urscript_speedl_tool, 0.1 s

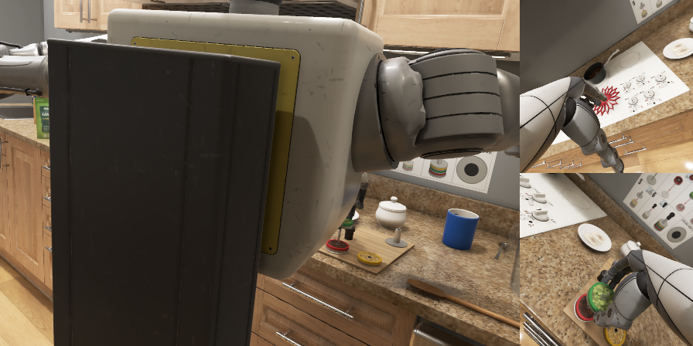R 237 338 962, 0 100 0, 47 0 88, 48, tips 13 17 134, 25 82 135, 7 81 135, -11 46 60. L -223 147 1147, 0 100 0, -46 0 -89, 104, tips 9 10 133, 25 -112 135, 6 -113 135, -11 -113 131. Base. Camera 424, 3 25 97, 99 -10 0

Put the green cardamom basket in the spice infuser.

speedl(in_tool([0.000, -0.005, 0.128, 0.00, 0.00, 0.00]), a=5) # right
rq_move(173) # right
set_thumb([0.000, -0.002, 0.009]) # right
set_index([0.000, -0.001, 0.010]) # right
set_middle([0.000, 0.000, 0.000]) # right
set_ring([0.000, 0.000, 0.000]) # right
speedl(in_tool([0.000, 0.000, 0.000, 0.00, 0.00, 0.00]), a=5) # left
rq_move(0) # left
set_thumb([0.000, 0.000, 0.000]) # left
set_index([0.000, 0.000, 0.000]) # left
set_middle([0.000, 0.000, 0.000]) # left
set_ring([0.000, 0.000, 0.000]) # left
set_base([0.000, 0.000, 0.00])
